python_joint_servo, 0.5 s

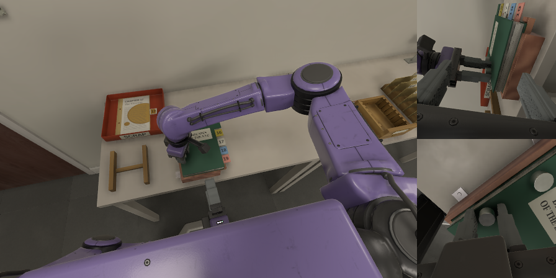R joints 89 17 73 102 -69 -87 48, 403 16 77, 0 0 -100, 90 -44 0, 32. L joints 17 10 74 108 -128 139 -56, 261 -51 97, 100 2 -6, -6 0 -100, 94. Torso joints 733. Base. Head -12 60. Camera 115 -14 682, 48 -10 -87, -21 -98 0
right.servo_j([1.552, 0.289, 1.273, 1.786, -1.212, -1.516, 0.844])
right.gripper.move(0.032)
left.servo_j([0.290, 0.169, 1.291, 1.878, -2.226, 2.429, -0.977])
left.gripper.move(0.094)
torso.move(0.733)
base.move(0.000, 0.000, 0.000)
head.move(-0.213, 1.052)

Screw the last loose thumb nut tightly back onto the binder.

right.servo_j([1.416, 0.314, 1.397, 1.783, -1.264, -1.664, -0.484])
left.servo_j([0.291, 0.169, 1.289, 1.871, -2.224, 2.431, -0.971])
torso.move(0.735)
